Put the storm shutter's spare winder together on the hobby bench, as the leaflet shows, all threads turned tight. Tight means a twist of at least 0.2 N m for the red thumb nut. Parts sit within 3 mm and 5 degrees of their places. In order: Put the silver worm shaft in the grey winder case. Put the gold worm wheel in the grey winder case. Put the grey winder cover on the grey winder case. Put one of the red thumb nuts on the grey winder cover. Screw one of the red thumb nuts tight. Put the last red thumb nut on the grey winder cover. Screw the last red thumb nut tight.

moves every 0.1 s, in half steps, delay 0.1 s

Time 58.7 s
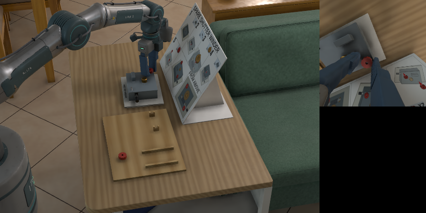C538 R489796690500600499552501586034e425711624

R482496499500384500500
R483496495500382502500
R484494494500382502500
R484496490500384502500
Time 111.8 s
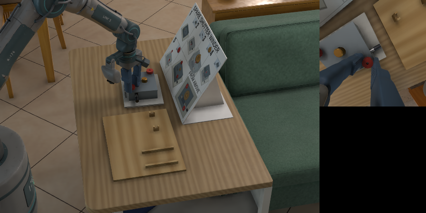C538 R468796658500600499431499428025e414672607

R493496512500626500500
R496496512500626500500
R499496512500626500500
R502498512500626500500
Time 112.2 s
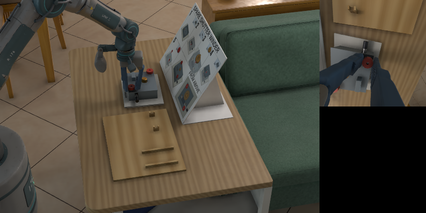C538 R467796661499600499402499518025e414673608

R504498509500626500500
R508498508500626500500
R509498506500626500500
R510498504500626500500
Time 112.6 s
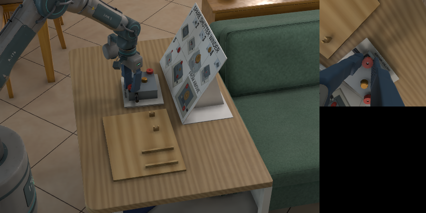C538 R469796663498600500451500587025e415675609

R512498500498624499500
R511498497498624499500
R512498495498626500500
R511498491498626500500
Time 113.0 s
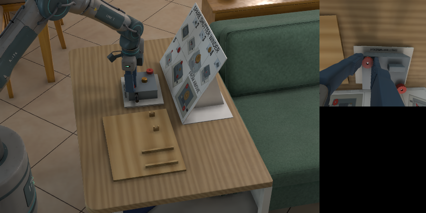C538 R471796664499600501524500597025e416676609

R509498488497626499500
R507498486497626499500
R504498484497626500500
R501498484497626501500
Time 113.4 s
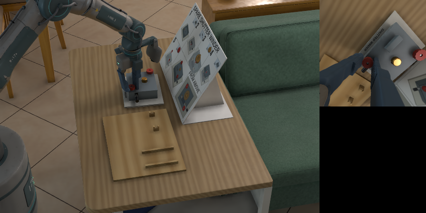C538 R473796662500600501590500544025e417676608

R498498482497624503500
R496498483498624502500
R495498486498600502500
R495498491499554503500
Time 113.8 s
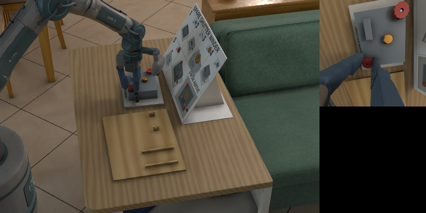C538 R473796659500600500592500460025e417675607

hold
hold
hold
R498498497500500500510
R498498497500500500508
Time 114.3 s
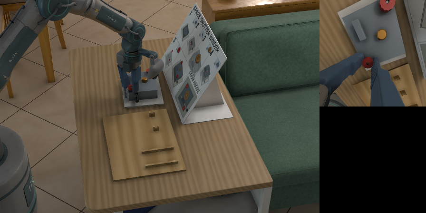C538 R473796659500600500586500448025e417675607

hold
R497496499
R499496498
R501496497
R503496501503474501500
R503496505503428501500
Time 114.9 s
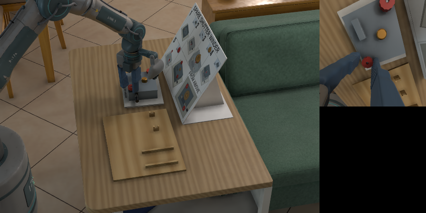C538 R473796658500600500586500448034e417675607

R501498511502390499500
R498498513500376500500
R496498515500374500500
R493496513502374500500
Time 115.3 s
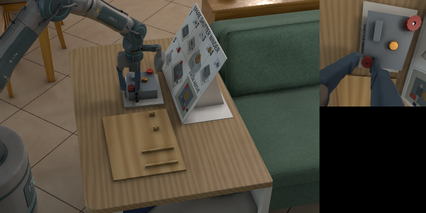C538 R474796661499600500600501509034e417676608

R490496512503374499500
R488496509503374499500
R483496506503374500500
R482496503503374501500
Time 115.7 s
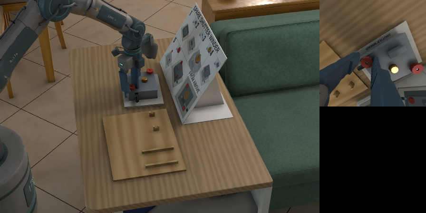C538 R472796664499600500548501588034e416677610

R482496499502374499500
R483498495500374500500
R482498493500374500500
R484498489500374500500
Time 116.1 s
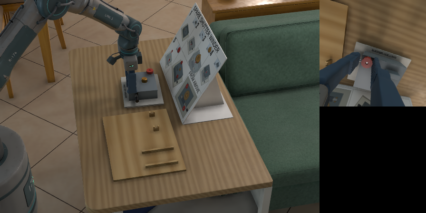C538 R469796664499600500463500593034e415675610

R487496486502376501500
R490496484502376501500
R492496483502374499500
R496498482502374499500
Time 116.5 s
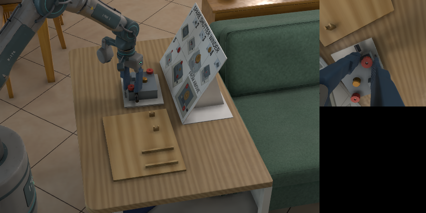C538 R467796662499600500409499542034e414674609

R500496482500374500500
R504498482500374500500
R506496483500374498500
R509496486501374498500
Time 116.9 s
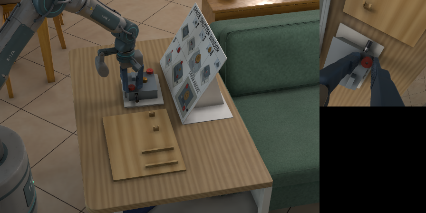C538 R467796658499600500415499447034e414672607

R511496489500374500500
R514498491500374500500
R511498495502402499500
R505498497502448500500
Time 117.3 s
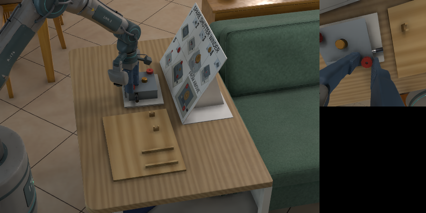C538 R470796657499600500485500401034e415673606

hold
hold
hold
R498496498500500500466
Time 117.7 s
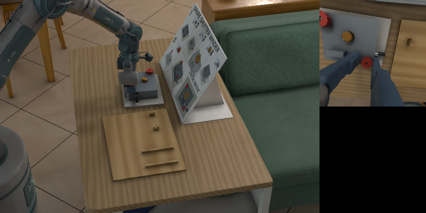C538 R470796657499600500498500400034e415673606

R496496500500506500500
R492496502498546500500
R488496502498592500500
R486496502500618500500
R487496504500624500500
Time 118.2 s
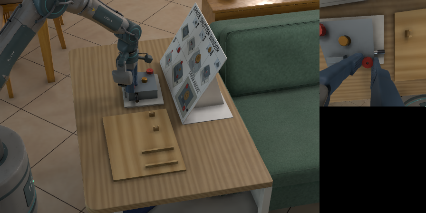C538 R469796657500600499468499405026e415673607

R490496506500624500500
R491496508500624500500
R494496508500624500500
R496496509500624500500
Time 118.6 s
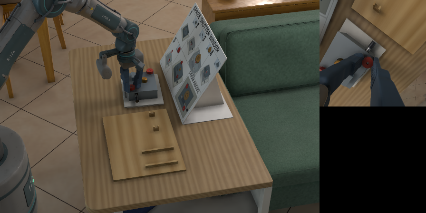C538 R467796659499600499404499472026e414673608

R500496510500622500500
R502496508500622500500
R504496507500624500500
R507496505500624500500
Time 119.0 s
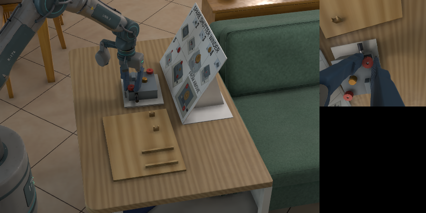C538 R467796662499600499410499544026e414674609

R510496503500624500500
R510496500500624500500
R511496496498624499500
R512496495498624499500
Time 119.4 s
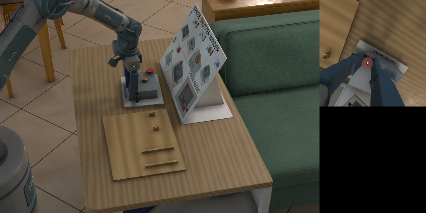C538 R470796664499600500485499599025e415676609

R510496492498624500500
R510496488498624500500
R507496486498622501500
R506496484497622502500
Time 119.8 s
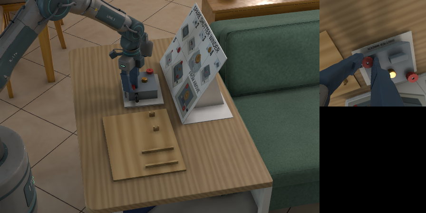C538 R472796663500600501557499582026e416676609

R502496483497624503500
R502496482498626503500
R498496482497626501500
R494496483498620502500
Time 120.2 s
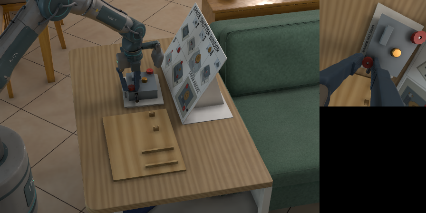C538 R474796660500600501600500502027e417675607

R493496489498578500500
R496496493499534502500
hold
hold
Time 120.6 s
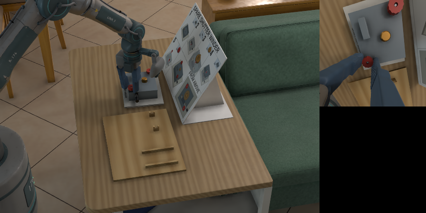C538 R473796659500600500591500459026e417675607

R497496497500520500500
R497494497500534500500
R496494497500530500500
hold
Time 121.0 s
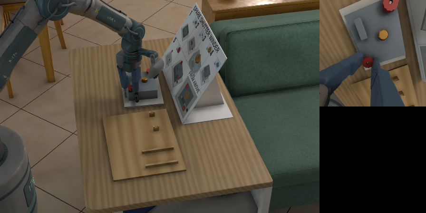C538 R473796659500600499586500449026e417675607

hold
hold
R498496497500502500516
hold
hold
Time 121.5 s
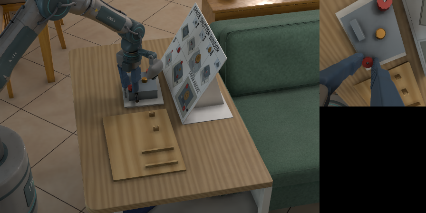C538 R473796658500600499583499445026e416675607

hold
R497496499
hold
R497496499
R499494498
R501486497
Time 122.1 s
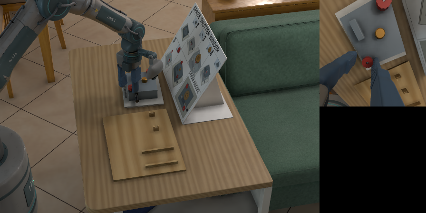C538 R473796658500600499583499444042e417675607

R501470497
R500448493
R499426488
R503414476
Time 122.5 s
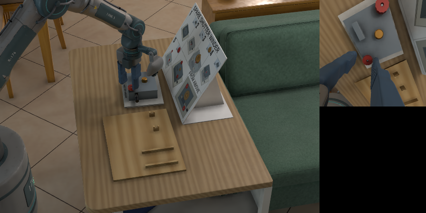C538 R473791658500600499583499444042e415672606

R505412458
R509426434
R512444415
R513464409
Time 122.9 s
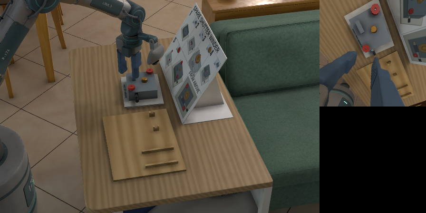C538 R475774649500600499583499444042e410661595

R514478413
R511486427
R509490441
R504492459
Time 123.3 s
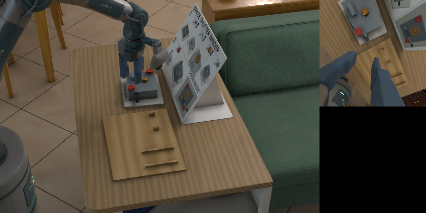C538 R478770634500600500583500444042e410657588

hold
hold
R499498498
hold
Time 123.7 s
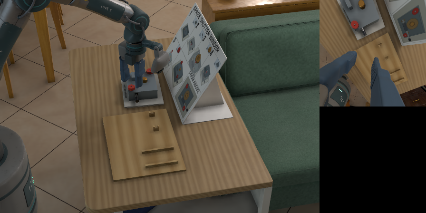C538 R478769629500600499583500444042e409656586

hold
hold
hold
hold
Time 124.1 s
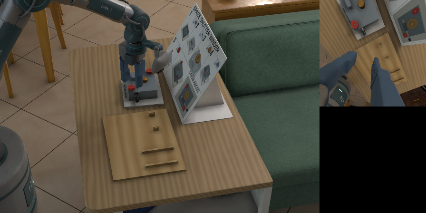C538 R478770629500600499583499444042e409656586

hold
hold
hold
hold
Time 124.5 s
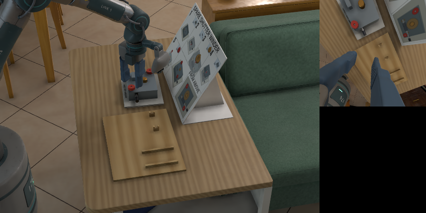C538 R478770629500600499583499444042e409656586

hold
hold
hold
hold
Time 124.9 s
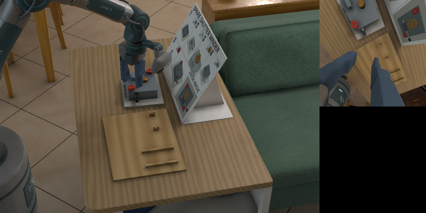C538 R478770629500600499583499444042e409656586

done
